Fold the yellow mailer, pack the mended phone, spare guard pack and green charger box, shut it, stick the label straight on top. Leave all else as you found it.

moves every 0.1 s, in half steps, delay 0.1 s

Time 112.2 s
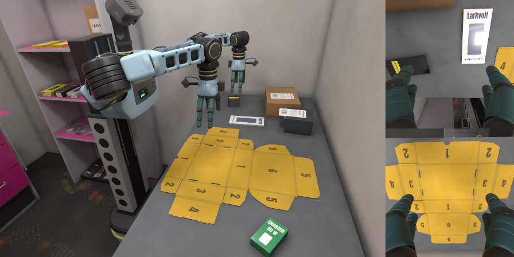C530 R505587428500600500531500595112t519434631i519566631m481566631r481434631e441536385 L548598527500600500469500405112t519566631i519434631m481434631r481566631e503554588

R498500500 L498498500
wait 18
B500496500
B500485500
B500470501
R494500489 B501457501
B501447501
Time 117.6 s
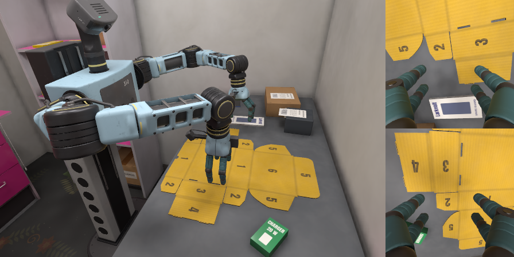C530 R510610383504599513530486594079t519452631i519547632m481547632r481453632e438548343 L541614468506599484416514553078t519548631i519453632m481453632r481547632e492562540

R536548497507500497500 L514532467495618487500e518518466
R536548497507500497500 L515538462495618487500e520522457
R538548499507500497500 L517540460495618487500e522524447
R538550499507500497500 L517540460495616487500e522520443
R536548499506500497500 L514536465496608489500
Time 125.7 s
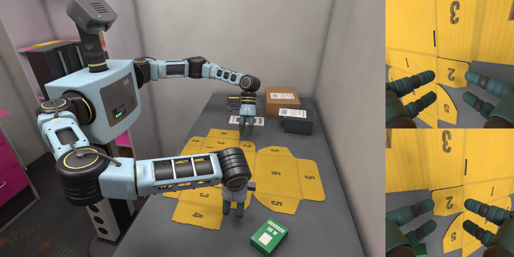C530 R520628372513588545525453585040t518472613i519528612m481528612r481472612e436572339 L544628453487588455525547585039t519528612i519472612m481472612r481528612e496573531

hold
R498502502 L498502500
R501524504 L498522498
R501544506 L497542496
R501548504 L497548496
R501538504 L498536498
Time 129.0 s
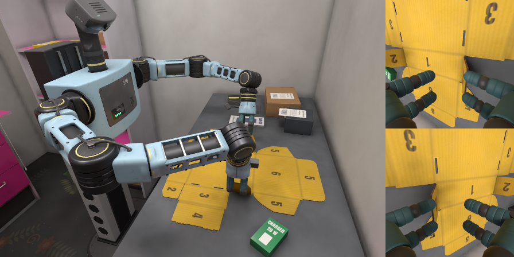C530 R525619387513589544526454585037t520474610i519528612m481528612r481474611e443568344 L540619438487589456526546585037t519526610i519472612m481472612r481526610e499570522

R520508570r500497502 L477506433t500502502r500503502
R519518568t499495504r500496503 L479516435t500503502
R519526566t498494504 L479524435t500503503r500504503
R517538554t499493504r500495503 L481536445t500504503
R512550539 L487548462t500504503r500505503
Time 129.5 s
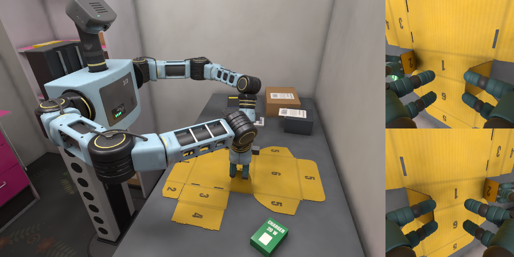C530 R529622401513589544526454585039t519473613i519528612m481528612r481473612e450569351 L535621424487588455525547585038t519527612i519472612m481472612r481527612e500571512

R506560519r500495502 L492560481t500504502
R500564510t500500499r500499500 L495564493r500501500
R496554509i500501500r500501499 L493556495r500499499e498520488
R497536507 L493536495i500499501
R496494501t500501499m500501501r500501499 L498496502t500500499r500499499
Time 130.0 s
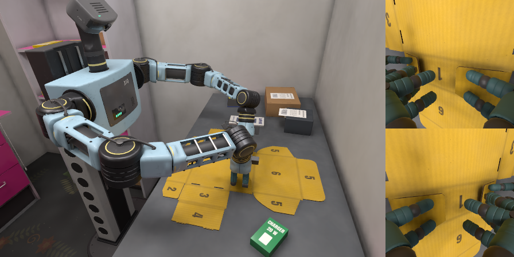C530 R530633403514588546526452584040t519471613i519527612m481528612r481471613e450575353 L535633422486588454525548584041t519530614i519472612m481472612r481529613e500576511

R494446489 L500446512m500499501
R488408468i500502501 L508410533i500499500
R479392443i500501501 L516392560
R456408431498500500500 L504408583502500500500t500500499
R426442433496500501500 L476444598504500499500e485470589
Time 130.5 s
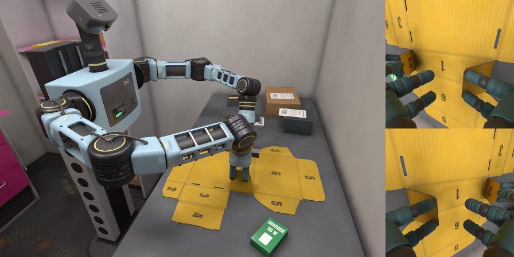C530 R527618395514588545526453584041t519472612i519529613m481528613r481472613e446568347 L537618430487588455525547585041t519529613i519471613m481471613r481528612e500570518

R400476444i500499500 L449476604506502499500
R383496455494498503500m500500499 L428496602506502499500
R376506469 L416506594
R375514484498498502500 L407514585
R373520496502500502500 L399520577500500502500
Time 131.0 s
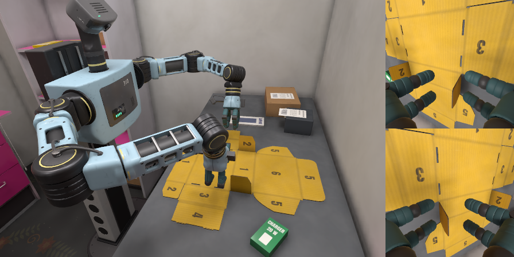C530 R504616386514590542526455586040t519472612i519528613m481528612r481472613e426567332 L523616450489590457526545586040t519528612i519471613m481471613r481528612e492568541

R371524505 L391524570499500504500
R369526509504500501500 L387526567
R368528511 L385528567499502504500
R381538509504498501500 L396538561498502502500
R403554506 L418554549
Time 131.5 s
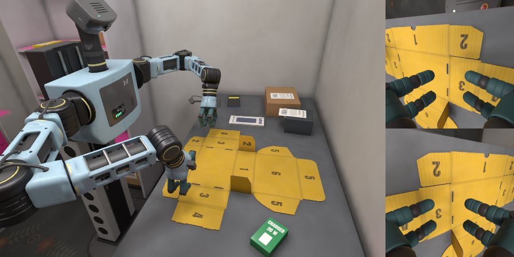C530 R477622387515588544526453585040t519472612i519528613m481528612r481472613e402568326 L500621464488589456526546585040t519528612i519471613m481471613r481528612e477569559

R436556504 L445556533498502502500
L471538518
R488516502
hold
L498500500
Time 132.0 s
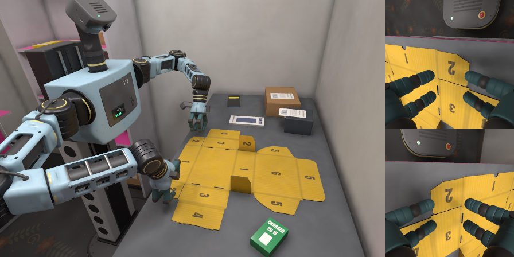C530 R469629388514588545526453584040t519472612i519528613m481528612r481472613e396569325 L493629468487588455526547584040t519528612i519471613m481471613r481528612e471570563

hold
R498502500 L498502500
R498520502 L498520498
R496538503 L495538497
R496542503 L495542497
R496534503 L498534498
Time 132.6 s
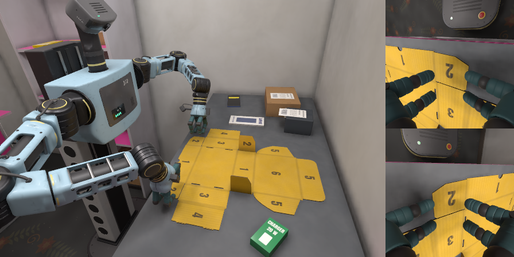C530 R469633388514588545526453584040t519472612i519528613m481528612r481472613e396570325 L493633468486588455526547584040t519528612i519471613m481471613r481528612e472571562

R499520506 L497520496e507498497
R500510510e512498500 L495508493
R502502512 L494502489
R502500512 L494498489
R502494510 L496494491
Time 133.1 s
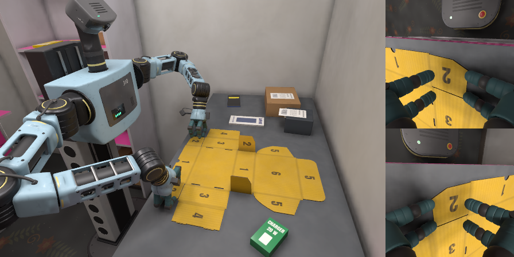C530 R469636389514588545526453585040t519472612i519528613m481528612r481472612e398571326 L492636467487589455526547585040t519528612i519471613m481471613r481528612e473571561

R502490510 L497488493
R502484510 L497482493
R500478510 L494476491t500499500
R501472514 L494472489r500499499
R501468516 L491468485
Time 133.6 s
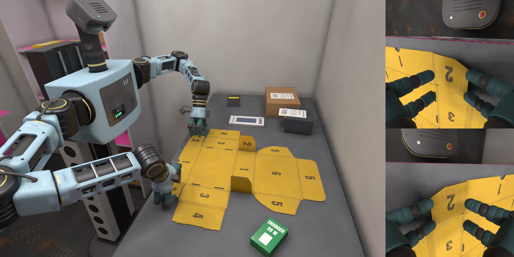C530 R470633390514589544526454585041t519471613i519528613m481528612r481471613e398570325 L492633466487589456526546585042t519529613i519471613m481471613r481529613e474571561

R504462522t500502499 L490466482t500498499
R507460527 L489462474i500503499m500503499r500496499
R509458537t500502498r500502498 L487460466t500496499i500506498m500506498r500494498
R513460544t500502498 L483462456
R515466554 L482466449t500496498m500504498r500494497
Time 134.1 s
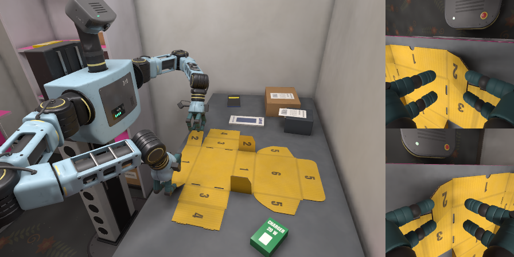C530 R471624394513589544526454585039t519473611i519528613m481528612r481473611e402568326 L491623462487589456526545585035t519527612i519476611m481476612r481527612e477569559

R518472560 L479472443i500503499m500503499r500494498
R519480566t500499501r500498501 L478480437i500500499m500500499r500498500
R520490570t500498502r500497502 L477488435t500502502i500498501m500498501r500501502
R522500571t500497503r500496503e571496519 L477498433t500503502i500497501m500497501r500503502
R522512569t500496504r500495504 L477508433i500497501m500497501
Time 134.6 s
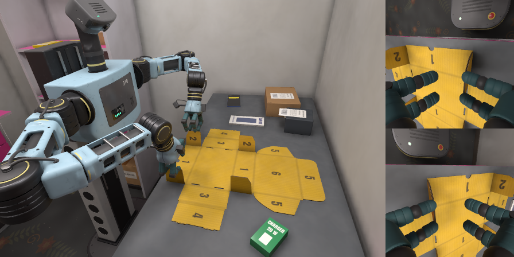C530 R475619407513589544526454585037t519475610i519528613m481528612r481475610e415567328 L487619449487589456526546585031t519524610i519476611m481476611r481523610e486569549

R519520568t500495504 L477518435t500503502r500503502e540504441
R516528562t500494504r500494504 L480526439t500503502m500498501
R513540546r500493504 L485538452i500498501r500503502
R507552527t500494503 L490550469t500503501r500503501
R503562514r500499500 L493560485
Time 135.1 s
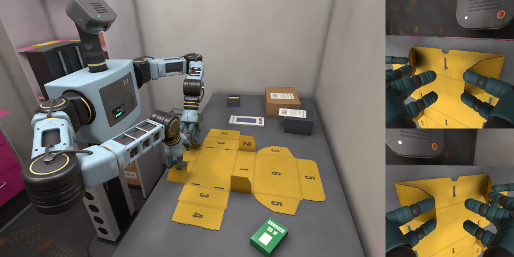C530 R478624418513589545526454585041t519470614i519528613m481528612r481470614e426568332 L484624438486589456526546585036t519526612i519474612m481474612r481525612e492570539

R498562511t500499501m500499500r500501500 L493564495t500502501i500498501m500498501r500503501
R498548509t500504498i500495498m500494498r500507498 L493548497m500497500r500503501
R499520504t500508497i500490496m500490496r500512496 L496520499i500497500
R497470494t500510495i500488494m500488494r500514494 L501468506m500497500r500501500
R492426479t500498500i500505501m500505502r500497500 L506424521t500501500m500497500
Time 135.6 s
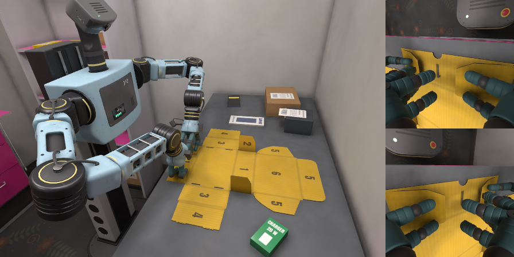C530 R479632419514587547526451584027t519477611i519520610m481520609r481480611e426573332 L484632437486588454526548584040t519528613i519472613m481472612r481528612e492575539

R483398454i500510503m500510504 L513398546
R478398431t500493502i500510503m500510504 L522398569m500499500
R485426413496500501500t500498500i500504501 L540426582504500499500i500499500m500499500
R499458402494500503500m500501500r500498500 L561458586506500499500i500501500m500499500e456474559
R514486395494500503500 L579484584510500498500i500501500m500500501
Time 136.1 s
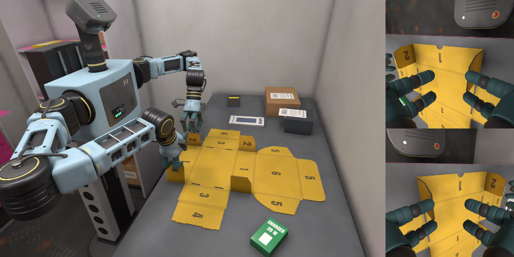C530 R476616407515588544526453585040t519472612i519528612m481528612r481473613e416567328 L489615449487589455526546585040t519528612i519472612m481472612r481528612e487568548

R522500392e457494490 L589496583512500498500i500501500m500501500
R525512389 L593502582512500498500i500499500m500501500
R527518389500500500500 L595506581513500495500i500499500m500500499
R530522390 L597508581513500495500
R530524392502500500500 L594510577515500495500
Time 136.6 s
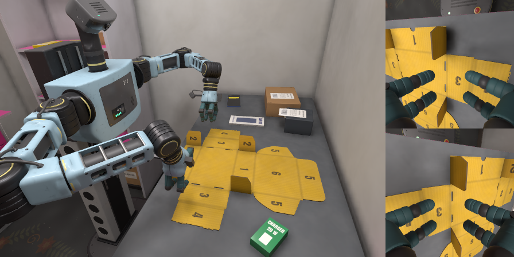C530 R481617384513589544526454585040t519472612i519528612m481528612r481472612e406566326 L508615466489592462527539588040t519528612i519472612m481472612r481528612e480566555

R530526392 L587522571513500495500
R529530395502500498500 L573538559513500495500
R522546416 L548566540
R514558444 L527584523
R505548473 L510568510
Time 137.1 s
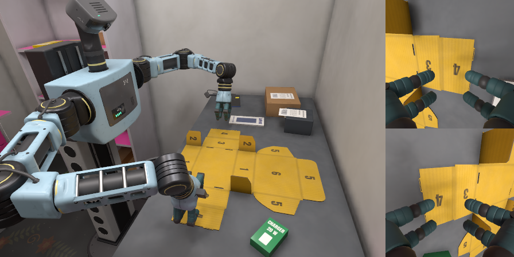C530 R488626362514588546525452584040t519472612i519528612m481528612r481472612e405569326 L524625479490595470528531591040t519528612i519472612m481472612r481528612e481569555

R502526489 L501538506
hold
hold
hold
hold
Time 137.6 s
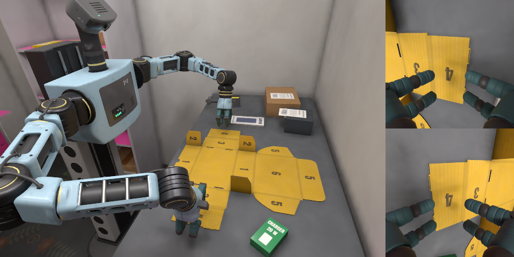C530 R489629360514588545526453584040t519472612i519528612m481528612r481472612e405570326 L524630480491595471528531591040t519528612i519472612m481472612r481528612e481570555

hold
R498520502 L500518500
R501538504 L502538500
R501544504 L502544500
R500534502 L502536500
R499520506 L497520496
R500508510 L495508493
